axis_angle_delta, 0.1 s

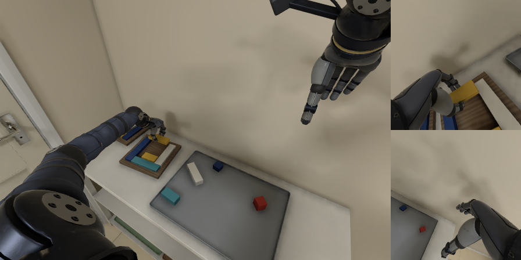R 506 55 1302, 0 0 -100, 100 0 0, 96, tips 15 -12 123, 21 106 124, 4 106 125, -13 107 122, -28 104 102. L 560 618 877, 1 0 -100, -98 -20 -1, 31, tips 16 -23 124, 24 -69 126, 6 -70 125, -10 -43 56, -22 -42 51. Base. Camera 119 52 1491, 62 47 -64, 60 -80 0

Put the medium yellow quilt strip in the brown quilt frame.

right position: 0.0 0.0 0.0
left position: 0.2 1.1 -1.1; rotation: 0.26 -0.35 0.90 1.1; gripper: 1.6; thumb: 0.1 -1.1 -0.2; index: -0.1 0.6 -0.1; middle: 0.0 0.4 -0.1; ring: 0.0 0.1 0.0; little: 0.0 0.0 0.0
